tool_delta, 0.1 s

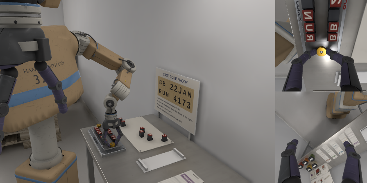R -165 150 303, 0 100 0, 28 0 96, 126, tips 0 -74 146, 0 74 147. L -131 586 947, 0 100 0, 88 0 48, 22, tips 0 21 145, 0 -18 146. Base. Camera 630, 0 30 95, 100 0 0

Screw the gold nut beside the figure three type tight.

R500500500500500500500i500500500 L500500500500500501498t500501501i500499500 B500500500
